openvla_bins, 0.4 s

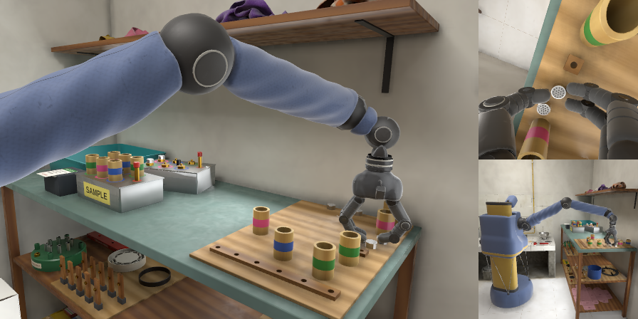R 324 198 836, -2 98 18, -94 -8 33, 25, tips 0 -25 159, 15 23 160, -15 23 160. Base. Camera 372, 2 -98 -19

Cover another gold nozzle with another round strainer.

128 131 129 128 128 128 31 128 133 128 128 125 128 128 124 128 128 128 128
